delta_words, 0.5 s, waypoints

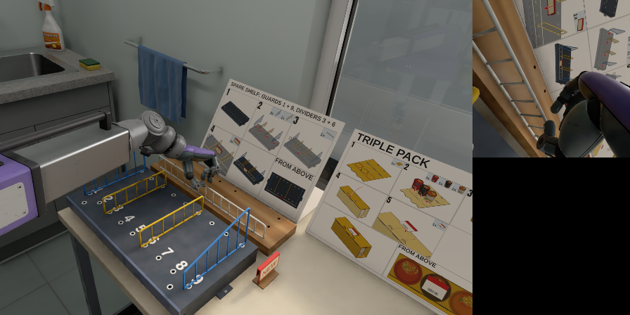R -32 556 739, 43 82 -38, 67 -1 74, 0, tips 18 34 104, 18 62 105, 7 36 87, -9 31 78, -19 33 71. Base. Camera 1474, 4 53 85, 100 -8 0

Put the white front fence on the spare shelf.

R right 9 away 14 open 1t500500500i500500499m499500499r501500500l500500500 B487494500
